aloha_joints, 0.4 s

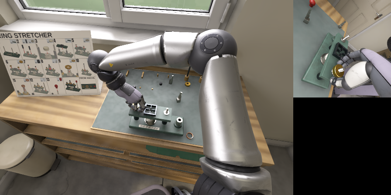R joints 123 20 56 92 130 105 15, 418 -88 923, 1 0 -100, -74 -67 -1, 31, tips 12 18 104, 20 61 105, 6 61 105, -8 34 55. Torso joints 681. Base. Head -20 51. Camera 123 -27 1348, 59 -21 -78, -34 -94 0
[2.140, 0.356, 0.970, 1.614, 2.276, 1.841, 0.254, 0.38, 0.012, 0.018, 0.104, 0.020, 0.061, 0.105, 0.006, 0.061, 0.105, -0.008, 0.034, 0.055, 0.681, 0.000, 0.000, 0.000, -0.351, 0.895]

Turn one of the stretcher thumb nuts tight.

[2.307, 0.391, 0.957, 2.008, 1.814, 1.668, -0.473, 0.38, 0.012, 0.019, 0.104, 0.020, 0.060, 0.105, 0.006, 0.061, 0.105, -0.008, 0.034, 0.055, 0.681, 0.000, 0.000, 0.000, -0.350, 0.895]
